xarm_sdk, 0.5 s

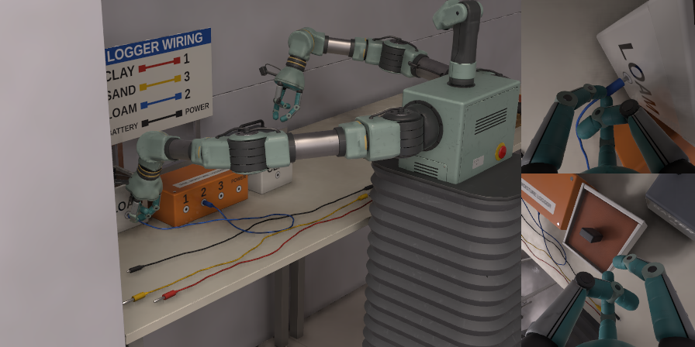R 631 13 1050, 0 47 -88, 0 -88 -47, 24, tips 0 28 102, 14 8 147, -14 8 147. L 612 577 906, 40 0 -92, 92 1 40, 16, tips 0 -28 100, 7 -7 145, -8 -7 145. Base. Camera -1027 1786 1821, 65 -67 -37, -72 -70 0
right.set_servo_cartesian([631.1, 12.6, 1050.1, -152.1, -0.1, -0.2])
right.set_gripper_position(144)
right.move_thumb(0.0, 28.1, 102.3)
right.move_index(13.8, 8.0, 146.9)
right.move_middle(-14.0, 7.9, 147.0)
left.set_servo_cartesian([611.7, 576.9, 906.0, 156.3, 0.5, 90.7])
left.set_gripper_position(98)
left.move_thumb(0.0, -27.6, 100.0)
left.move_index(7.3, -6.7, 145.1)
left.move_middle(-8.3, -7.4, 145.3)
base.move(0.0, 0.0, 0.0)

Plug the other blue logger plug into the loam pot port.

right.set_servo_cartesian([633.4, 12.9, 1048.3, -152.1, 0.1, -0.2])
right.set_gripper_position(140)
right.move_thumb(0.0, 28.0, 102.3)
right.move_index(13.1, 8.1, 146.6)
right.move_middle(-13.9, 8.0, 146.9)
left.set_servo_cartesian([622.5, 575.0, 905.7, 155.3, 0.3, 90.2])
left.set_gripper_position(12)
left.move_thumb(0.0, -27.7, 99.8)
left.move_index(-0.4, 0.8, 140.1)
left.move_middle(0.7, 0.6, 139.3)
base.move(0.1, 0.0, 0.0)
